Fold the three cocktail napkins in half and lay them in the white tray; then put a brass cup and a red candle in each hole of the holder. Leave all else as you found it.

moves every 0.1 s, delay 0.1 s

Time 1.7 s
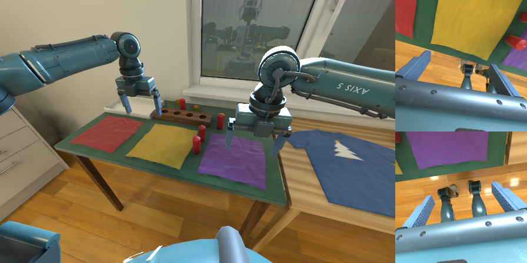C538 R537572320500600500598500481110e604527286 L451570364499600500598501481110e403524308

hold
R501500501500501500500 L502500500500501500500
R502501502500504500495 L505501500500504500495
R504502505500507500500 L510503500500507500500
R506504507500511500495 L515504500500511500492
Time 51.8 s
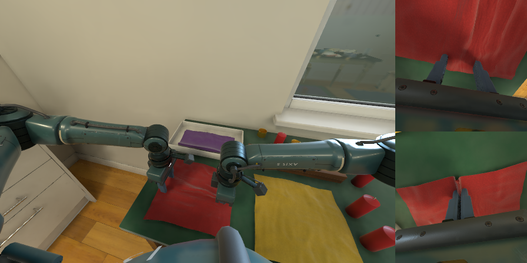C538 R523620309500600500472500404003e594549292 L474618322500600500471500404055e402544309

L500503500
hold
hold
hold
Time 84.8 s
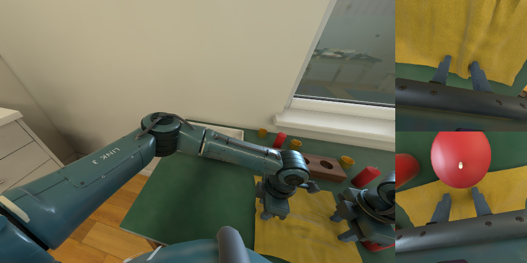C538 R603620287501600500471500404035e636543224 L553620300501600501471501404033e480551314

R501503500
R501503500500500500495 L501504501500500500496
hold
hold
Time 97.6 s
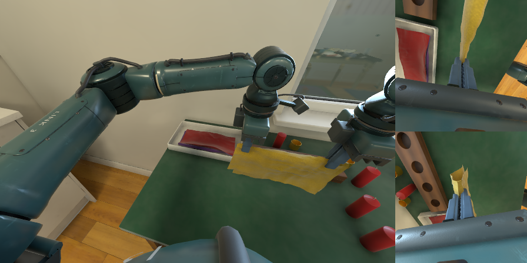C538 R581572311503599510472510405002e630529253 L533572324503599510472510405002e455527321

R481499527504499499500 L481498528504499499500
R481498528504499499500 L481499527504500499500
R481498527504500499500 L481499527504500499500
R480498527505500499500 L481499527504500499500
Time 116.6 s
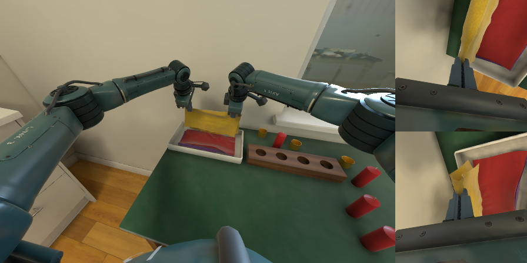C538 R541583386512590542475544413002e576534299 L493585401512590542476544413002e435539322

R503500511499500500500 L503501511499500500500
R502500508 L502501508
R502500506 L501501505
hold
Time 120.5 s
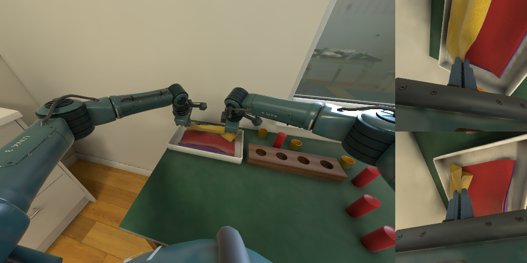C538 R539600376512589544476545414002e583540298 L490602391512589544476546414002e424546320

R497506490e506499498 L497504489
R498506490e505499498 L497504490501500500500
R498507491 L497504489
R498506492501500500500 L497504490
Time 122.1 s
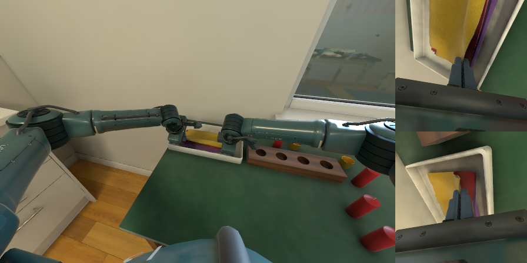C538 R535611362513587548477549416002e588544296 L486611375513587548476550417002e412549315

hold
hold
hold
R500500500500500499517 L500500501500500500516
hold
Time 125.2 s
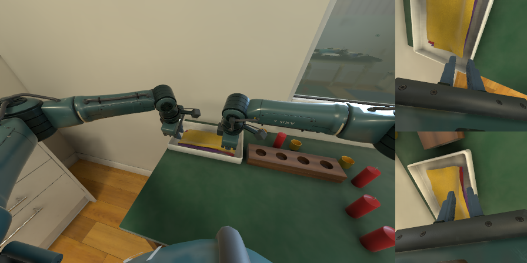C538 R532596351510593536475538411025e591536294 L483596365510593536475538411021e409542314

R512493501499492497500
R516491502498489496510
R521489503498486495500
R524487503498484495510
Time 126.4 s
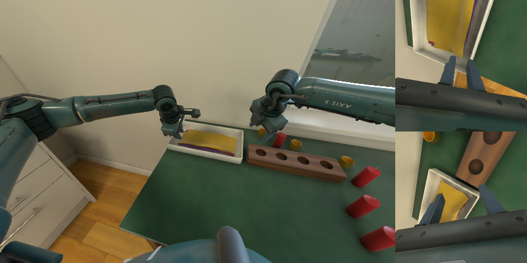C538 R561583355509594533543526414066e608529282 L483596365510593536475538411021e409542314

R534501506498483494500e512499489
R534501507498482495500e511500490
R534501507498482495500e511500489
R534501506498483494500
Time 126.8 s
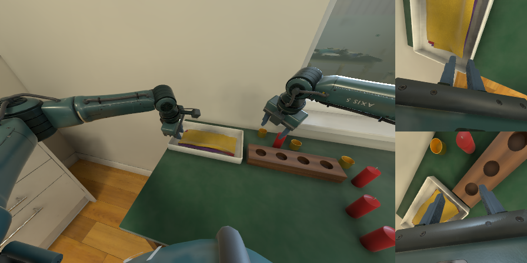C538 R576584358508594532565520426066e613529278 L483596365510593536475538411021e409542314

R534501506498483494500
R534501506498482494500
R534502506498482494500
R534501507498482494500
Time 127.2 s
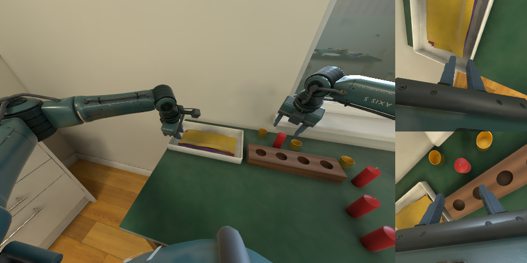C538 R590584360508595531583511445066e616530274 L483596365510593536475538411021e409542314

R534501507498483494500
R534501506498483495500
R533505506498484495500
R531511507499486495500
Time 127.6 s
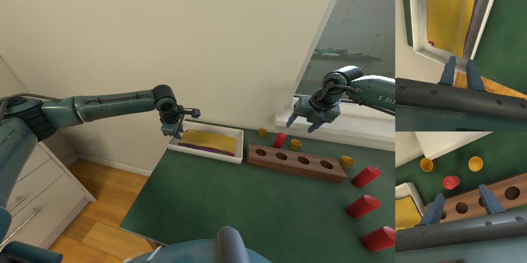C538 R604585363508595530594503466066e618532273 L483596365510593536475538411021e409542314

R527522507499492497500
R522531508500497499500
R513534509
R507531509
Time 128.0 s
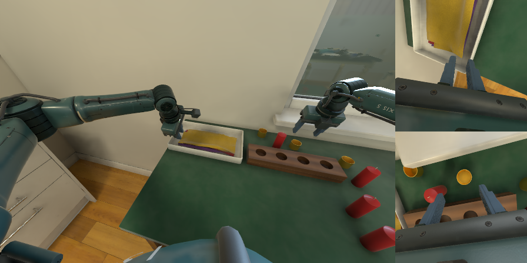C538 R613595366508595530596501473066e617536274 L483596365510593536475538411021e409542314

R503523507
R501516505
R501508502
hold
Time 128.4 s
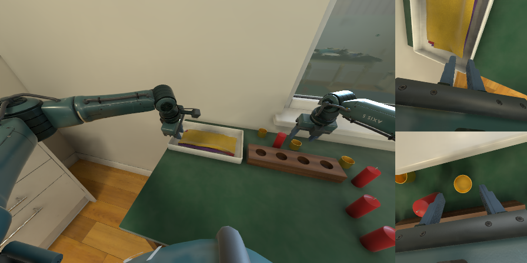C538 R614603368508595530596500473066e615541277 L483596365510593536475538411021e409542314

R500500500
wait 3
R501502501
R501505502500500500496
R502509503
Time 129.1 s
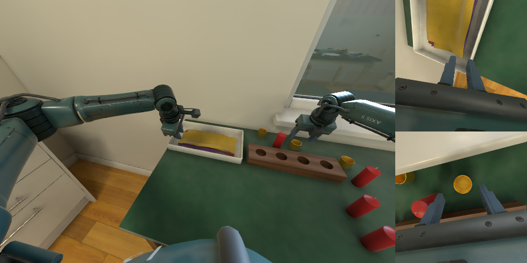C538 R614604368508595530596500473066e615541277 L483596365510593536475538411021e409542314

R503512504
R504514504499501500500
R503514504499501500494
R502514505
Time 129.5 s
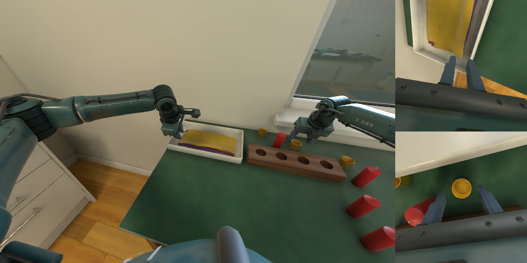C538 R616609370508595529596500473058e612545280 L483596365510593536475538411021e409542314

R502513504
R501511503
R501507503
hold
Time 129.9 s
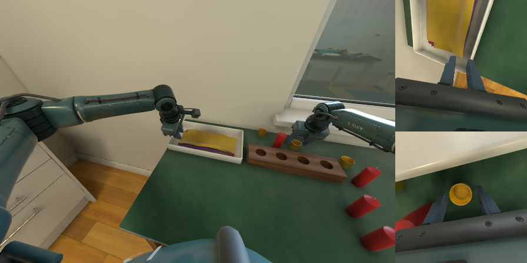C538 R616614371508595529596500472056e610547282 L483596365510593536475538411021e409542314

hold
R500500500
hold
R500500500500500500492
hold
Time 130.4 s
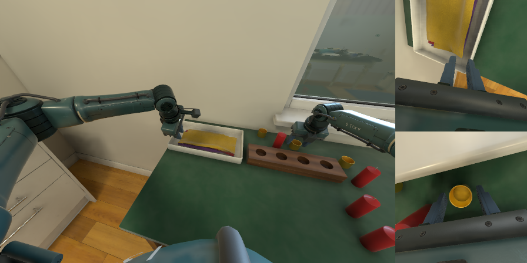C538 R617615372508595529596500472055e609547282 L483596365510593536475538411021e409542314

R500500500500500500492
R500500500500500500492
R500500500500500500492
hold
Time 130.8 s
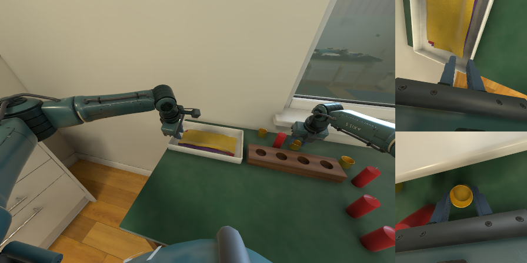C538 R617615372508595529596500472041e609547282 L483596365510593536475538411021e409542314

hold
R500500500500500500492
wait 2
R500497499
R500493499
R500486498
R500481497
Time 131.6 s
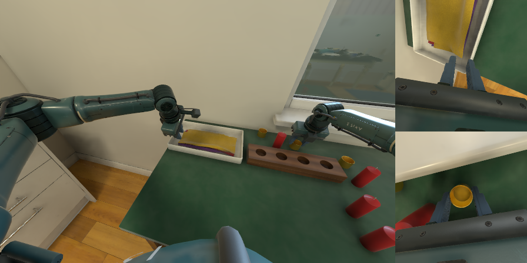C538 R617613371508595529596500473040e610546281 L483596365510593536475538411021e409542314

R499476496
R498474495
R497476492
R496481488
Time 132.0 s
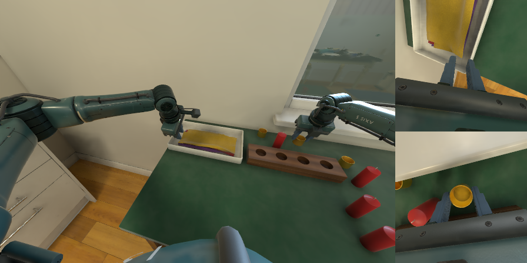C538 R616603370508595529596500472040e614541278 L483596365510593536475538411021e409542314

R493486484
R491490481e514488482
R489494477e515492481
R488497476e514495481
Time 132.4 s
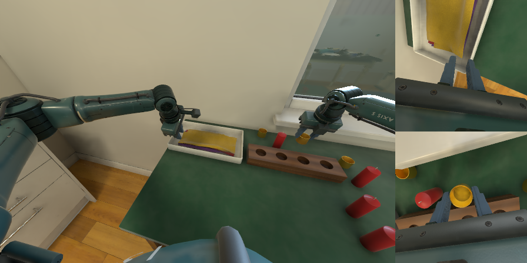C538 R613598363508595530596500472040e620537271 L483596365510593536475538411021e409542314

R486499477e512496482
R485499480
R481499484
R479500488
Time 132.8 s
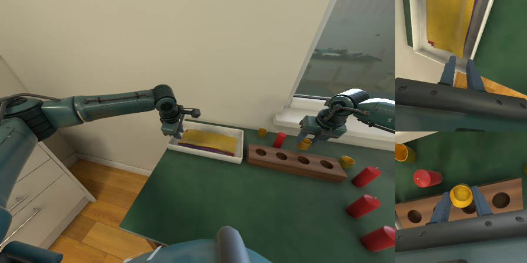C538 R607597354508595530596500472040e624536265 L483596365510593536475538411021e409542314

R475500492
R473501495
R472501496
R473502497
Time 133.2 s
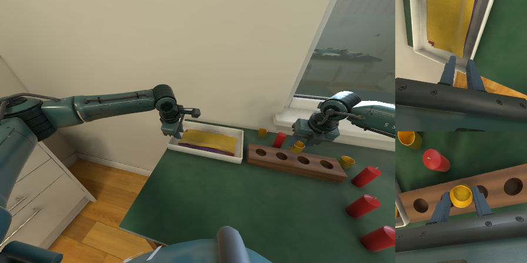C538 R596598351508595529596500472040e623535267 L483596365510593536475538411021e409542314

R480505498
R487508499
R494510499
R498509499
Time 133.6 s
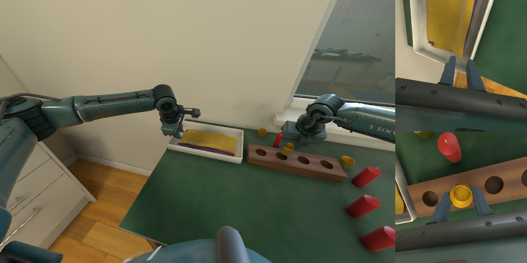C538 R589600350508595529596500472040e621536269 L483596365510593536475538411021e409542314

hold
hold
hold
R500502501
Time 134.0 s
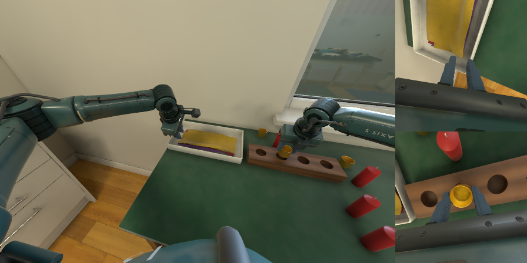C538 R589602350508595529596501472040e621537269 L483596365510593536475538411021e409542314

R499504501500500499500
R498505500
R498504500
hold
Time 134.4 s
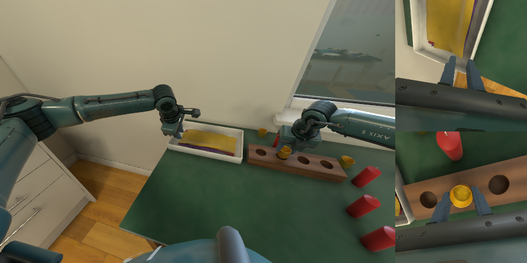C538 R588604350509595529596500472040e621537270 L483596365510593536475538411021e409542314

hold
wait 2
R499501499
R499502499
R499503500
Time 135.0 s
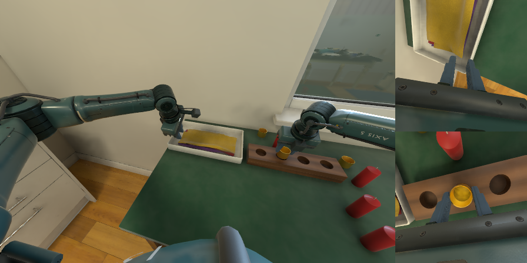C538 R588604350509595529596500473040e621538270 L483596365510593536475538411021e409542314

R500503500
R500503500
R500503500
R500503500
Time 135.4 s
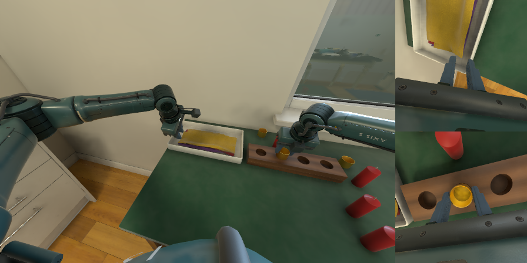C538 R588606350509595529596500472040e621538270 L483596365510593536475538411021e409542314

R500504500
R500504500
R500503500
R500503500
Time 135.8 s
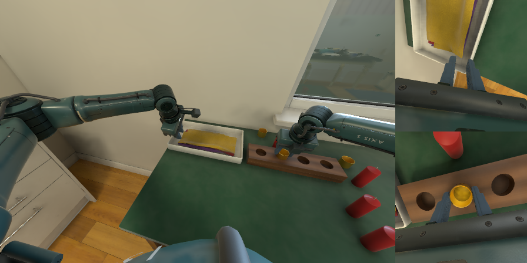C538 R588607350509595529596500472040e620539270 L483596365510593536475538411021e409542314

R500503500
R500504500
R500503500
hold
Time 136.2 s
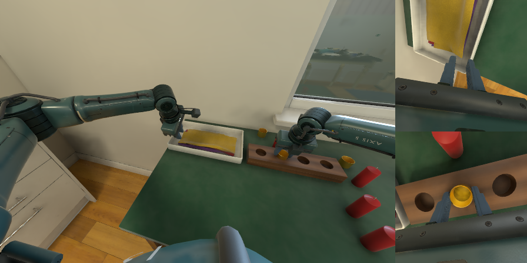C538 R588609350509595529596500473040e620540271 L483596365510593536475538411021e409542314

hold
hold
R500500500500500500510
hold
hold
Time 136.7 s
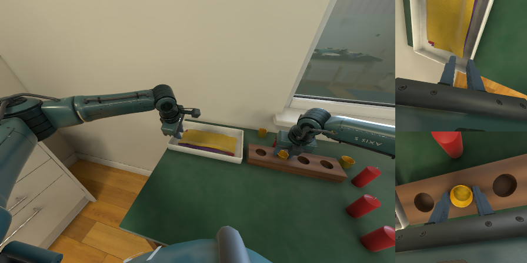C538 R588609350509595529596500472048e620540271 L483596365510593536475538411021e409542314

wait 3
R500497500500500500505
R500493501500500500516
R501488503
R502485505
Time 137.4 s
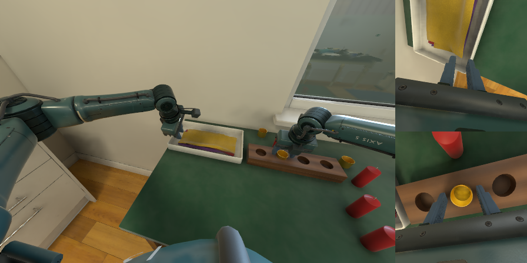C538 R588608350509595529596500473061e620539271 L483596365510593536475538411021e409542314

R504488509
R506493514
R507497517
R506499517500499501500
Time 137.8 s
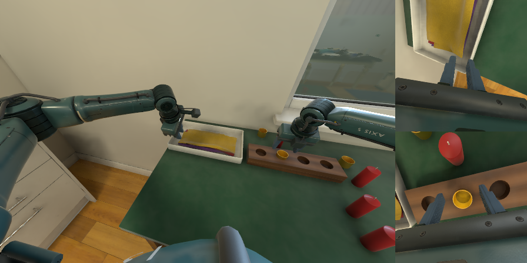C538 R590603355509595529596500472066e618538273 L483596365510593536475538411021e409542314

R506499514
R504500510
R502500505
R501500502
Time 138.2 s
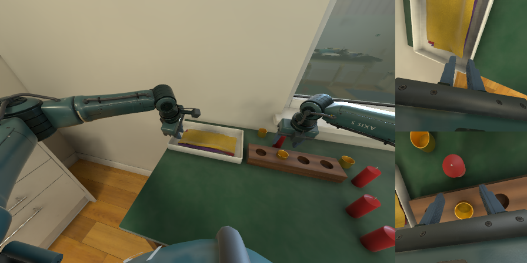C538 R592603360508595529596500473066e617538275 L483596365510593536475538411021e409542314

hold
hold
R501501503501500500497
R502503508
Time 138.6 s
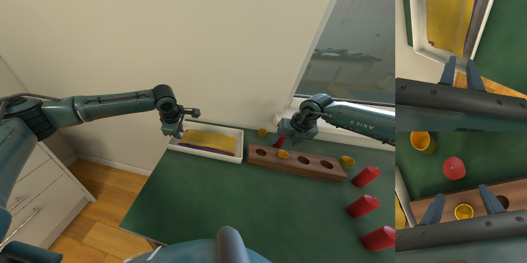C538 R592603360508595530596501473065e616539275 L483596365510593536475538411021e409542314

R503505514500500500496
R504507518500500500493
R506508520
R506507520
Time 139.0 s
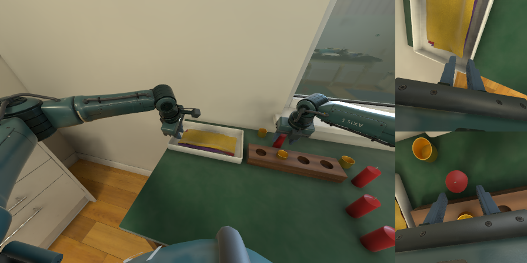C538 R594605366508595530596501473056e614540278 L483596365510593536475538411021e409542314

R504505516
R502504511
R501502506
hold
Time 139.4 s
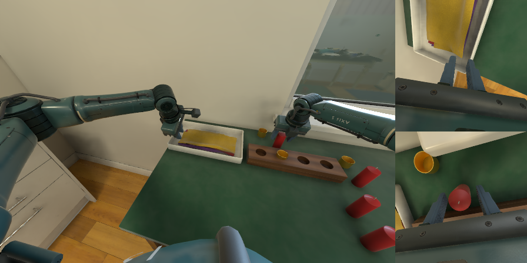C538 R595607372508595530596500473056e608542283 L483596365510593536475538411021e409542314

hold
hold
R501499500500501499493
hold
R500500500500500500493
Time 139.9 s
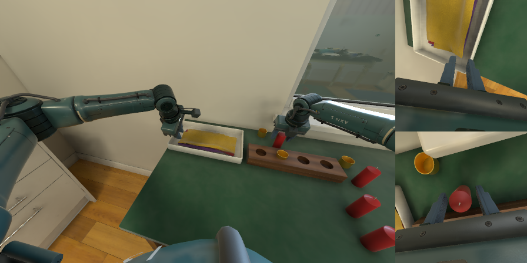C538 R595607372509595530596500472049e608542284 L483596365510593536475538411021e409542314

hold
hold
hold
R500500500500500500493
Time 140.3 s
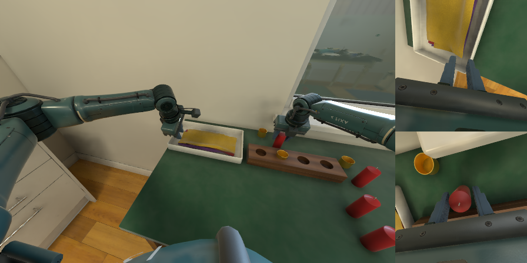C538 R595607372508595530596500473043e608542284 L483596365510593536475538411021e409542314

hold
R500500500500500500493
hold
hold
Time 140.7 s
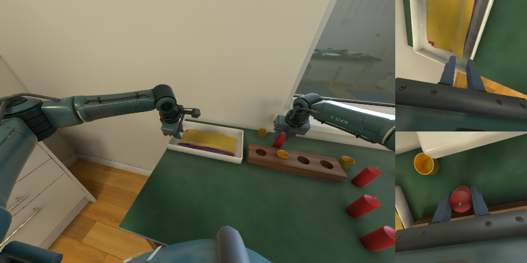C538 R595607372509595530596500473034e608542284 L483596365510593536475538411021e409542314

hold
R500500500500500500493
R500500500500500500504
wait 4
R500497500
R500493500
R500488499
R500485498
R500481498
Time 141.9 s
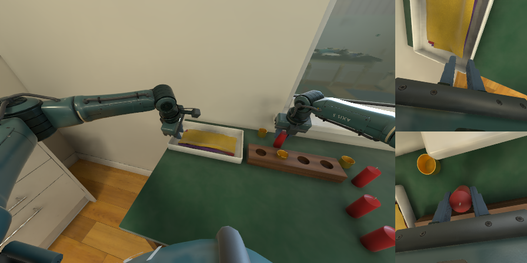C538 R595604372508595530596500473034e608541283 L483596365510593536475538411021e409542314

R500478498
R499476498e502485497
R499477497
R499480494
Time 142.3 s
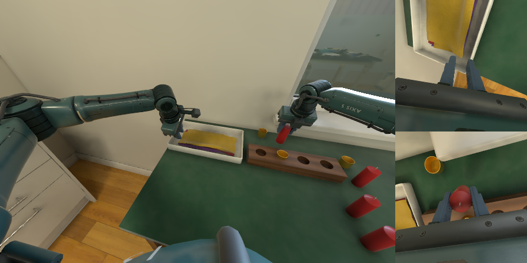C538 R595595371508595530596500473034e610537282 L483596365510593536475538411021e409542314

R497484491
R496489487
R494493484
R494497480
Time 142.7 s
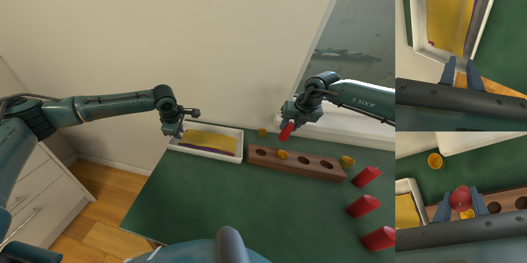C538 R594589366509595530596500472034e613532278 L483596365510593536475538411021e409542314

R493498478
R493499478
R493499478
R493500478
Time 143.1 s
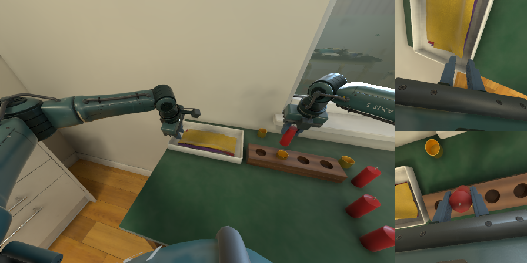C538 R591588358508595530596500473034e617532274 L483596365510593536475538411021e409542314

R493502480
R495506486
R497509493
R499510497
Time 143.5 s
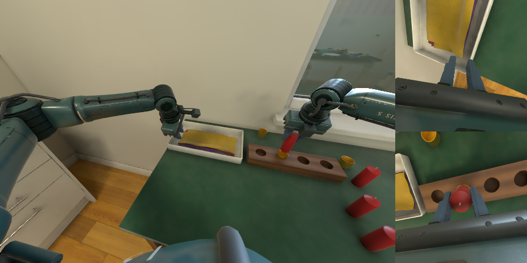C538 R589590351508595530596500472034e621532269 L483596365510593536475538411021e409542314

R500508499
R500505500
hold
hold
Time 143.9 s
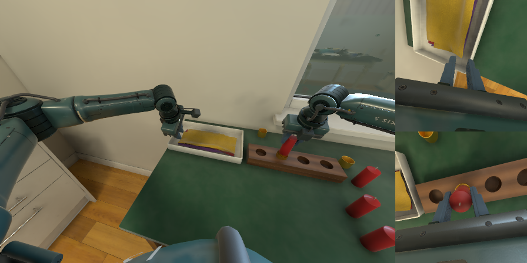C538 R588593351508595530596500473034e621533269 L483596365510593536475538411021e409542314

hold
R500500500
R500502500
R500504500
R500505500
R500505500
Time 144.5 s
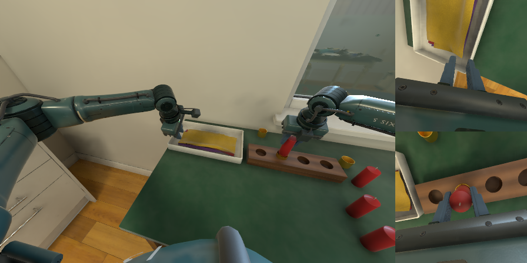C538 R588594351508595530596500473034e621534269 L483596365510593536475538411021e409542314

R500504500
R500504500
R500504500
R500505500
